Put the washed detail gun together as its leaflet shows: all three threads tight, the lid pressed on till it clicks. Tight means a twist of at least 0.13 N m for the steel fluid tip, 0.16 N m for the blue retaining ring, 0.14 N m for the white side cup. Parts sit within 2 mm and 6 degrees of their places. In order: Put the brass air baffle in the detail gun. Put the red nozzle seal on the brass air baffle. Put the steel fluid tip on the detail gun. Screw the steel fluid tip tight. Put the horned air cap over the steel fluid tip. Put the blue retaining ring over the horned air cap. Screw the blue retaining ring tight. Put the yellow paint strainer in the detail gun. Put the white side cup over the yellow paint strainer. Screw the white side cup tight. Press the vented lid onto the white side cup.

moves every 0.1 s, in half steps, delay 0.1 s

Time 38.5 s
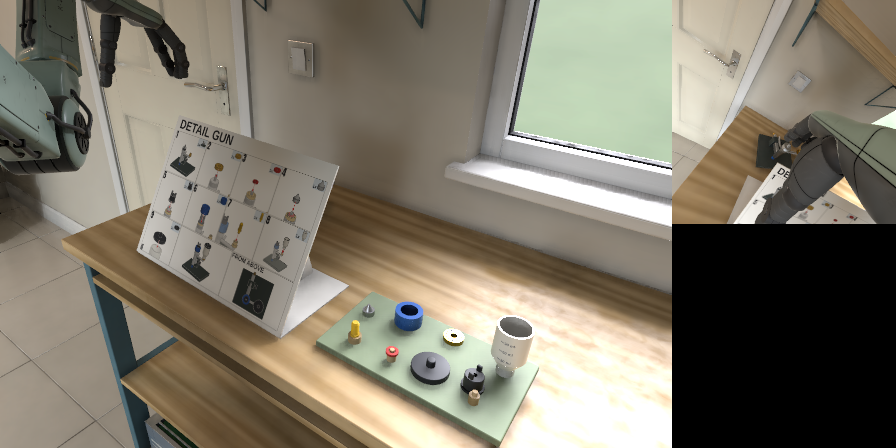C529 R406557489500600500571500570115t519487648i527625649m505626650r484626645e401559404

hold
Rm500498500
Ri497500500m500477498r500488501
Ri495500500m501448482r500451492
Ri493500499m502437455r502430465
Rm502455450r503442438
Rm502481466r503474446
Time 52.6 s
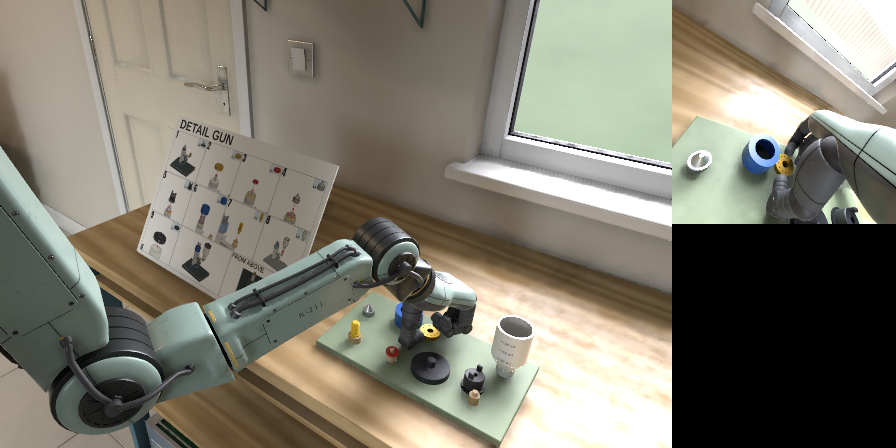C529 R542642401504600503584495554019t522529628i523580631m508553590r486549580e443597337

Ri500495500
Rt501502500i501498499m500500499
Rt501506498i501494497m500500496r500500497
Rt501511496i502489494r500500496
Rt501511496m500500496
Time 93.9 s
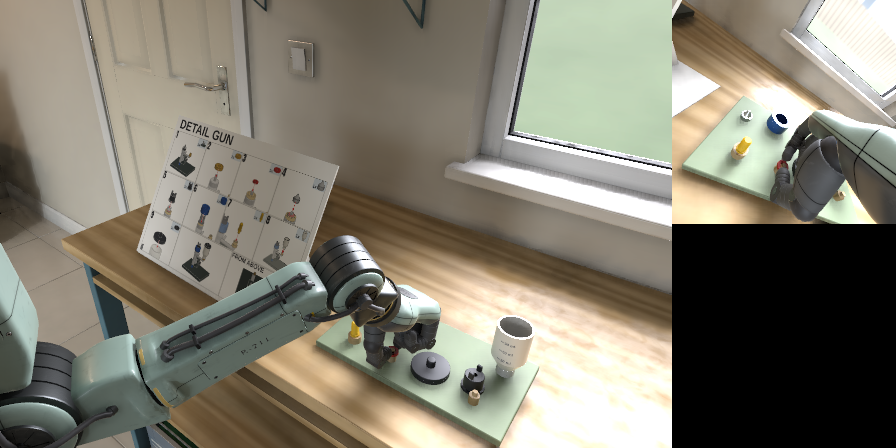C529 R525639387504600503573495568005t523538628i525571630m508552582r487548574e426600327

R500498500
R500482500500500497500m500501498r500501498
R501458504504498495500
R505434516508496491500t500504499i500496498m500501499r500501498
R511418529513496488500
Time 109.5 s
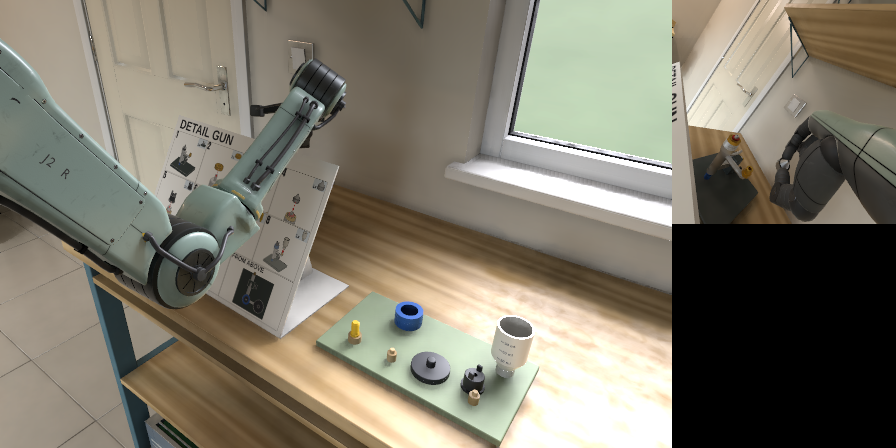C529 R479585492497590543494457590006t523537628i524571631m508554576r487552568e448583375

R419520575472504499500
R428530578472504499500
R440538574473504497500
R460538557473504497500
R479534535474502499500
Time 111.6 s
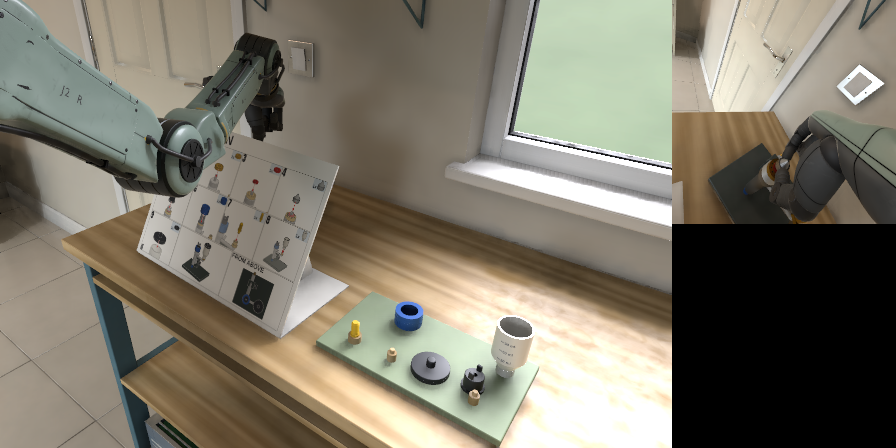C529 R458601514500600505499495600006t523537628i524571631m508554576r487552568e441564399

Rt501506498m500500501r500500501
Rt500500499i500502499m500500502r500499502
Rt500498500i500505500m500500503r500499503
Rt497498500i503504500m500500503
Rt492499500i508500500m500500503r500500502
Rt488501500i511496500r500500502
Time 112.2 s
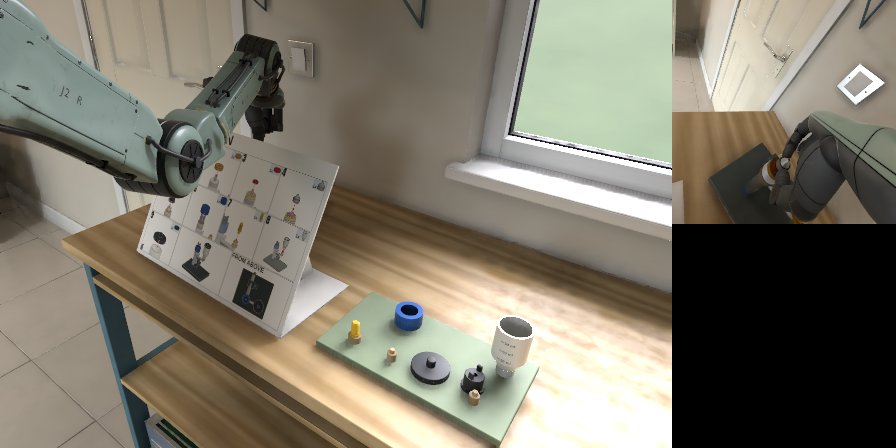C529 R458602514500600505499495600010t519535628i528575631m508554580r487551571e441564399

R500498500t489503500i510495500m500500502r500500502
Rt494505500i504495500m500500502
Rt501507499i498493499r500500501
Rt506509499i495491498r500500501
Rt507506499i495493497m500500501
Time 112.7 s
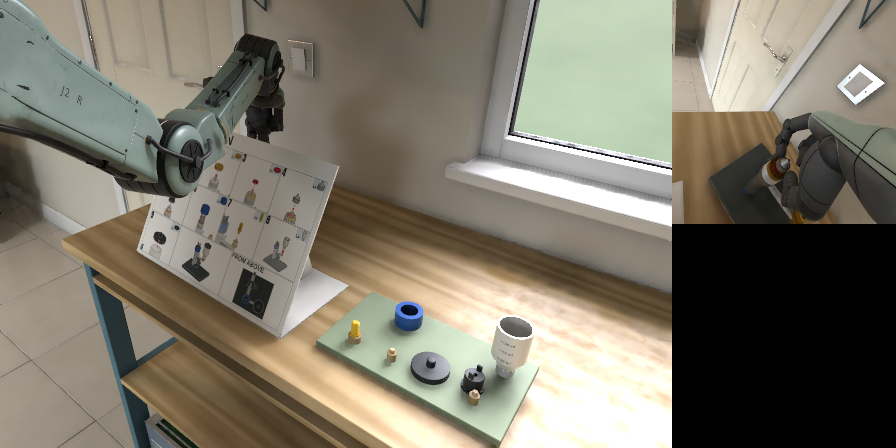C529 R458602514500600505499495600000t511542628i535567631m508554583r487551573e441564399

Rr500500501
Rt506504498i496495497
Rt507504498i495495497m500500501
Rt508503498i495495497
Rt508504497i494495496
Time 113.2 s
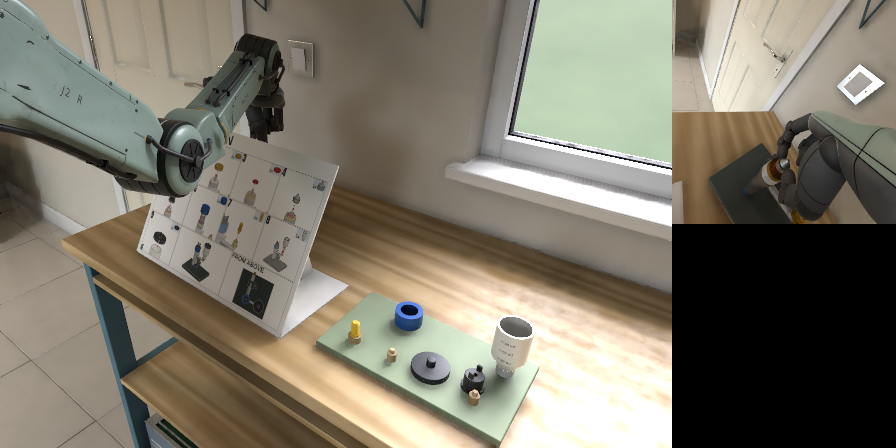C529 R459602514500600505499495600002t515540628i532569632m508554584r487551574e441564399

Rt509505497i495495496
Rt508505497i495494496r500499501
Rt507506497
Rt503499500i498500500
Rt502498500i500503500
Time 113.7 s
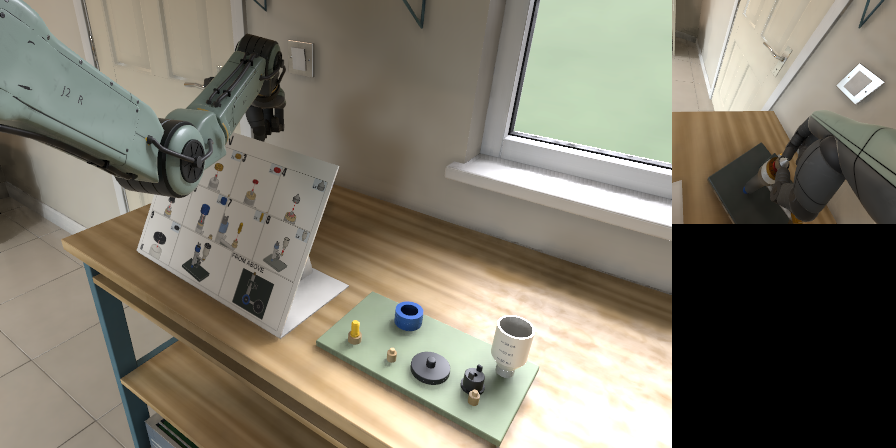C529 R459602514499600505499495600005t523538628i524571631m508554584r487550575e441564399

Rt502497500i500505500
Rt500498500
Rt494499500i505501500
Rt488501500i510498500
Rt486503500i512495500
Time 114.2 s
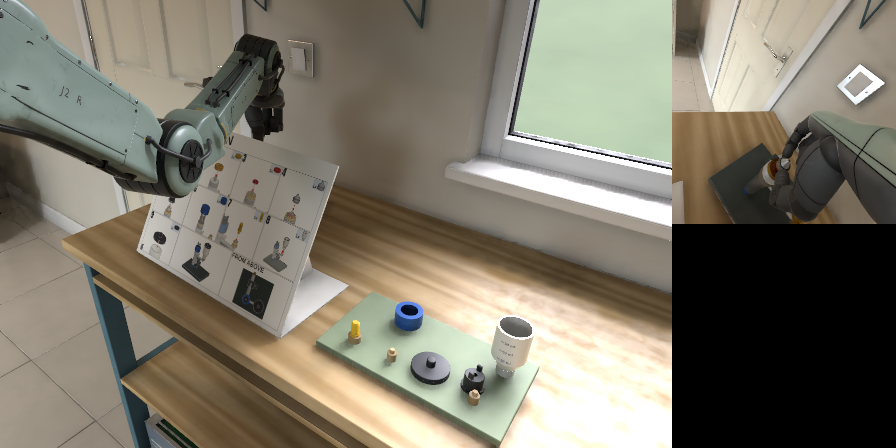C529 R458602514499600505499495600010t518535628i529575631m508554584r487550575e441564399

Rt491504500i508494500
Rt498506500i501493499
Rt504508499i496492498
Rt506509498i494492497
Rt506505498i496494497
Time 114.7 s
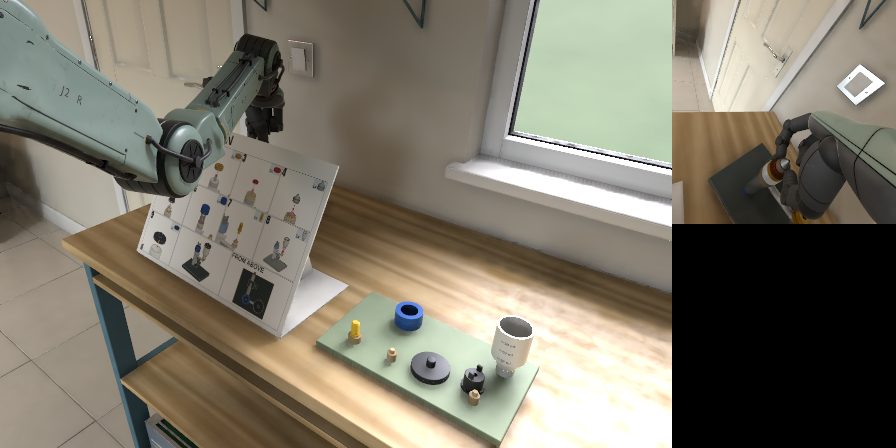C529 R458602514500600505499495600000t511543628i535567631m508554584r487550575e441564399

Rt506504498i496495497
Rt507504498
Rt507504498i495495497
Rt508504497i495495496
Rt508504497i494495496
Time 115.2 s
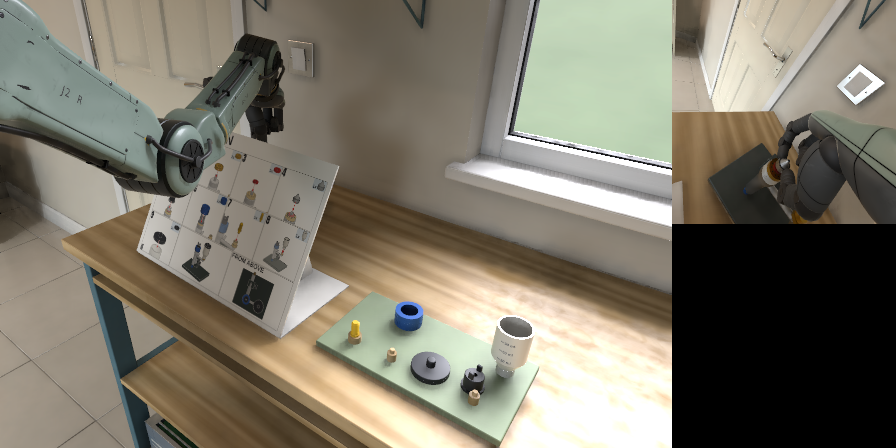C529 R458602514500600505499495600003t516540629i531570632m508554584r487550575e441564399

Rt508505497i495494496
Rt508506497
Ri499494497
Rt502499500i499502500
Rt501497500i499505500
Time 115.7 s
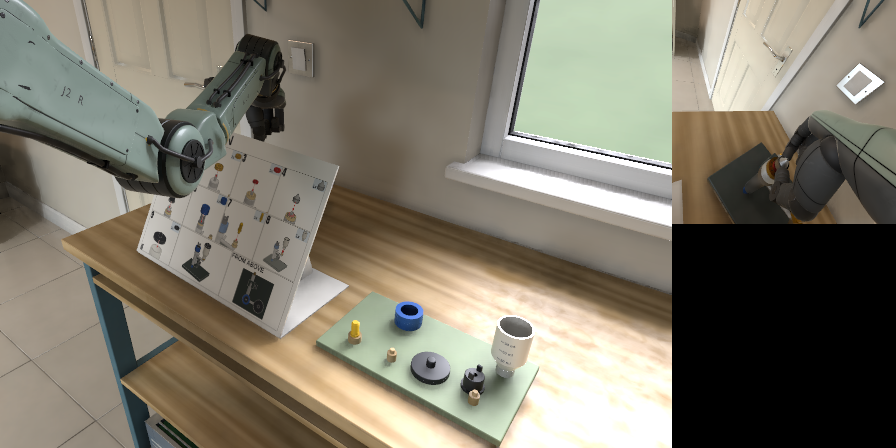C529 R459602514499600505499495600005t524538628i524571631m508554584r487550575e441564399

hold
Rt497499500i504502500
Rt491501500i509499500
Rt486502500i512496500
Rt488503500i509495500
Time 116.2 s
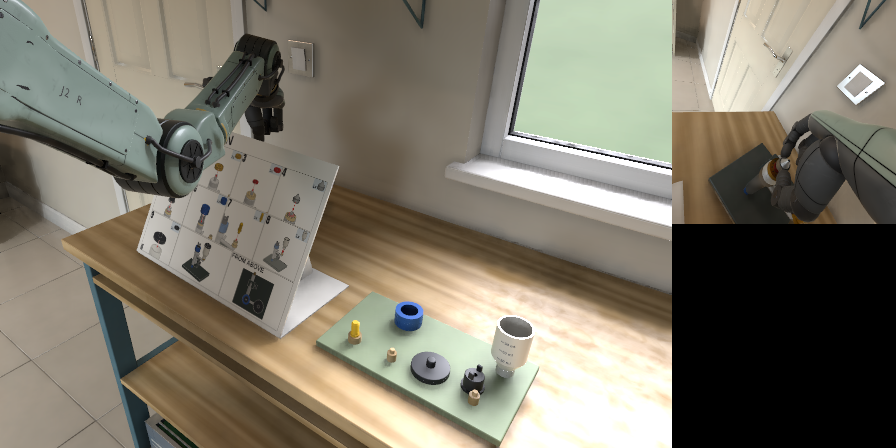C529 R458602514499600505499495600009t517536628i531575631m508554584r487550575e441564399

Rt495505499i504494499
Rt502507499i498493498
Rt506509498i495491497
Rt507506499i495493497
hold
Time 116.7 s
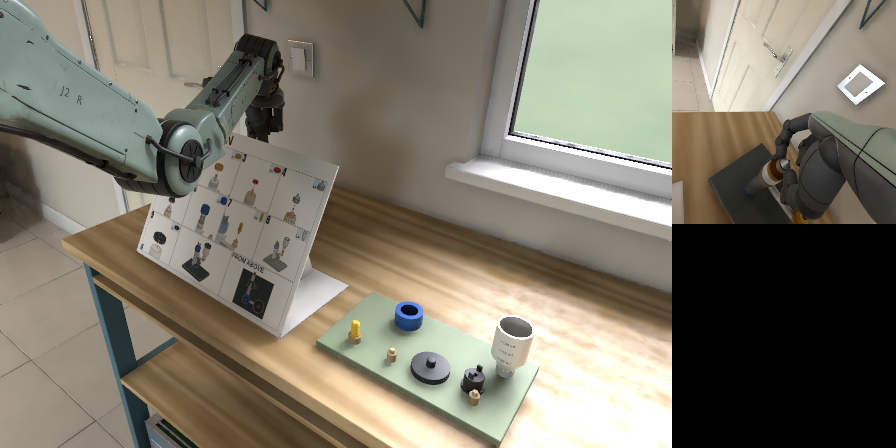C529 R458602514500600505499495600000t512543628i535567631m508554584r487550575e441564399

Rt506504498i495495497
Rt507504498i495495497
Rt508504498i495495497
Rt508504497i494495496
Rt508505497
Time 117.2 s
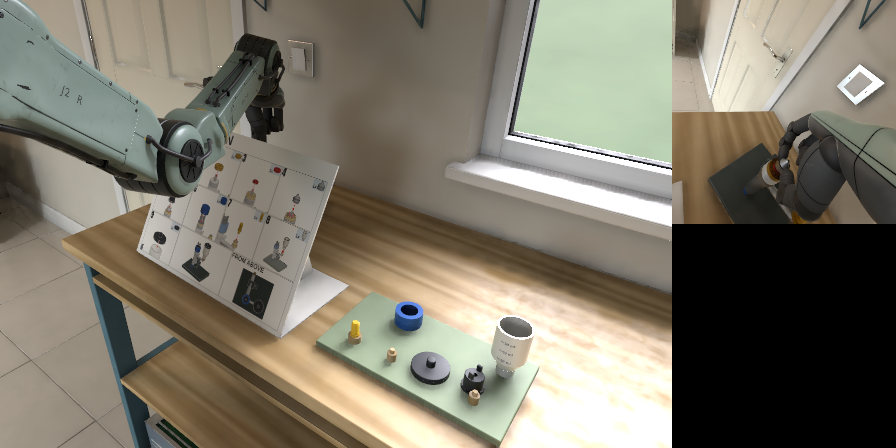C529 R459602514500600505499495600003t516540629i531570632m508554584r487550575e441564399

Rt508506497i496494496
hold
Rt503499500i498500500
Rt502498500i499503500
Rt501497500i499505500
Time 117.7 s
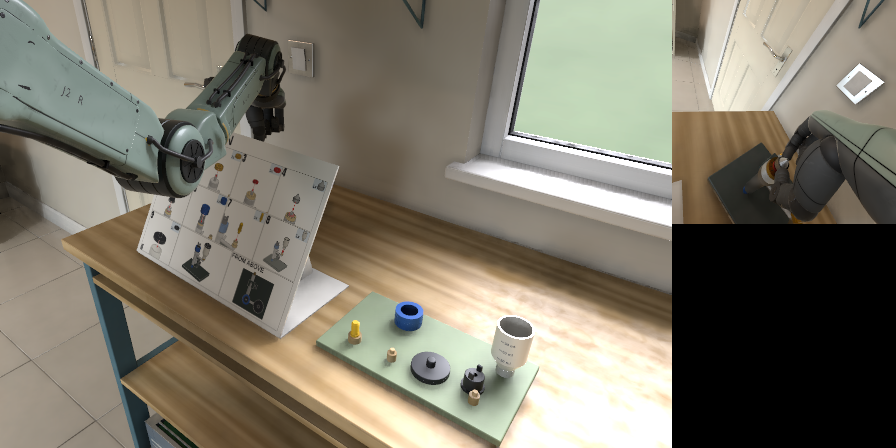C529 R459602514499600505499495600007t523537628i524572631m508554584r487550575e441564399

Rt499498499i502503499
Rt493500500i507501500
Rt488502500i511497500
Rt487504500i511495500
Rt492504500i506494500
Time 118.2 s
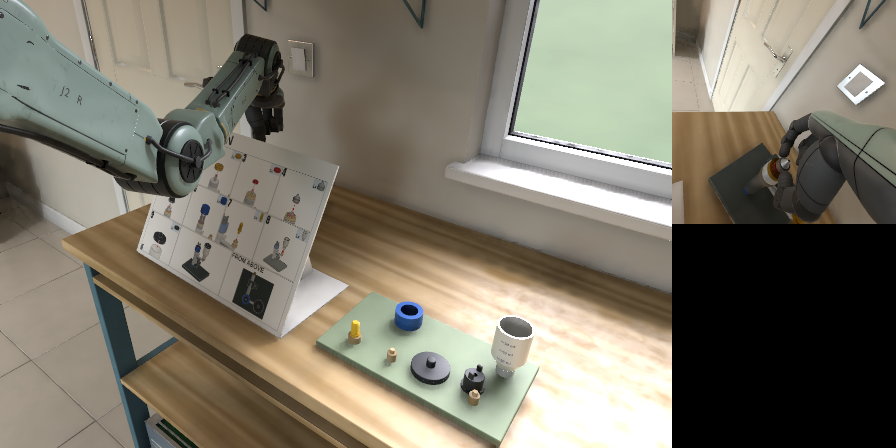C529 R458602514499600505499495600007t512537628i535573631m508554584r487550575e441564399

R500500500t499506499i500493498
Rt505508498i496492497
Rt506509498i494492497
Rt506505499i495494498
Rt506504499
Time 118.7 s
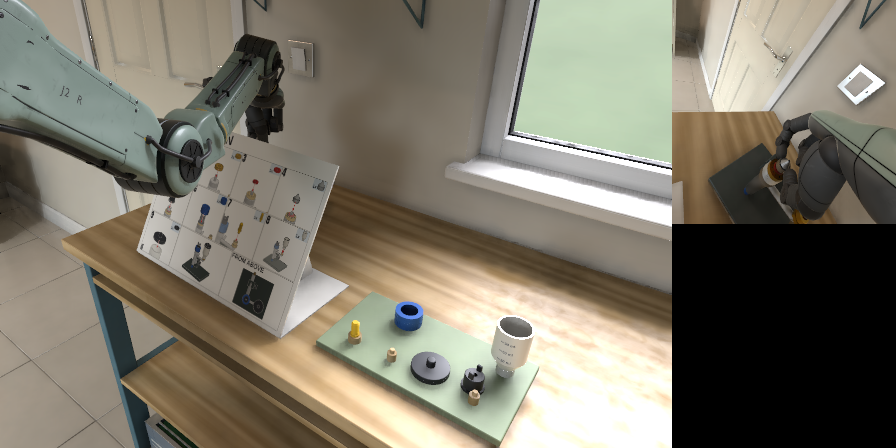C529 R458602514500600505499495600000t512543628i534568631m508554584r487550575e441564399

Rt507503498i496495497
Rt508504497i495495496
Rt508504497i494495496
Rt508505497i494495496
Rt508506497
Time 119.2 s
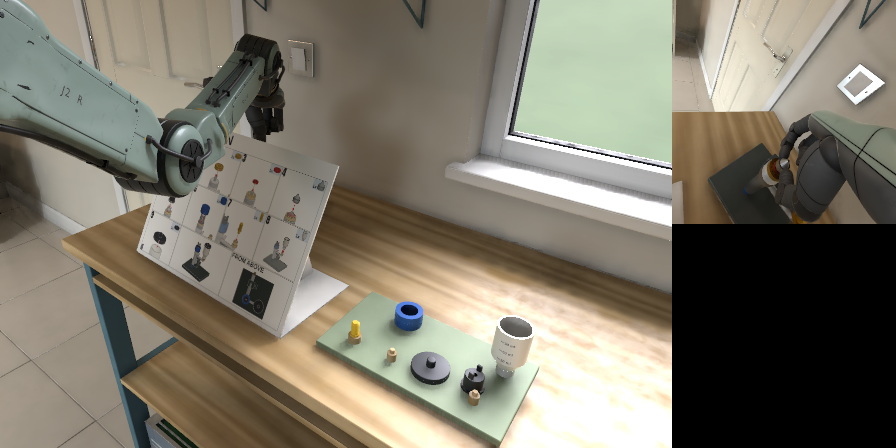C529 R458602514499600505499495600005t518539628i527571631m508554584r487550575e441564399

Rt507506497i498494497
hold
Rt502499500i499502500
Rt501497500i499505500
Rt500497500
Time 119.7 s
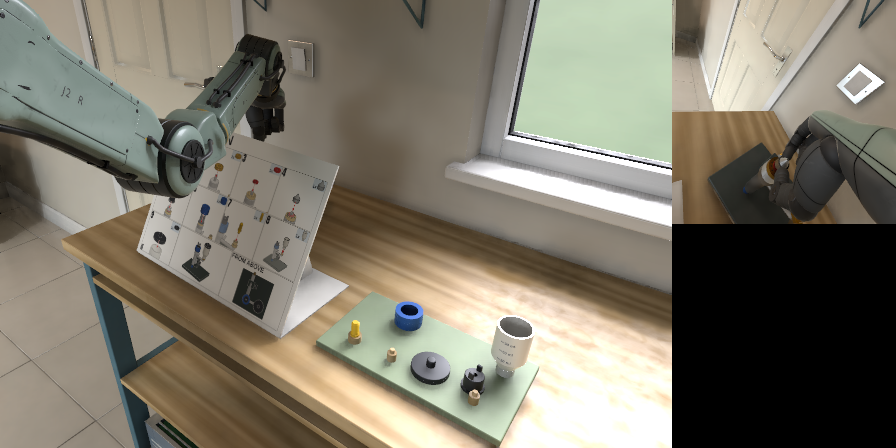C529 R459602514499600505499495600008t524536628i524574631m508554584r487550575e441564399

Rt495499500i504502500
Rt490501500i510498500
Rt487503500i513495500
Rt490504500i508494500
Rt496505500i502494499
